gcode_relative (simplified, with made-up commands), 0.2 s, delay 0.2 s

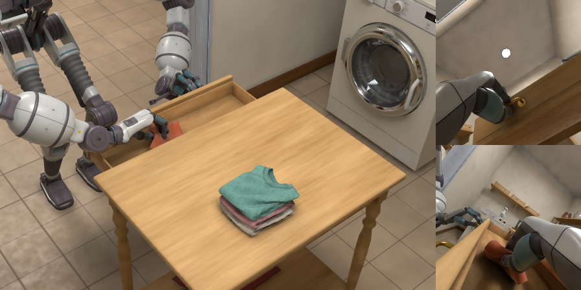R 669 50 751, 6 64 -77, 7 76 64, 3, tips 26 42 154, 29 67 155, 8 65 154. L 538 300 724, 100 1 0, 0 1 -100, 0, tips 20 -57 151, 30 -66 153, 5 -60 152. Base. Camera 1979 -773 2073, -58 47 -66, 61 79 3

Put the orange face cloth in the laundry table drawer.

T1 G91 G1 X0.2 Y-4.3 Z-2.0 A-0.5 B0.1 C-0.1 S0.0
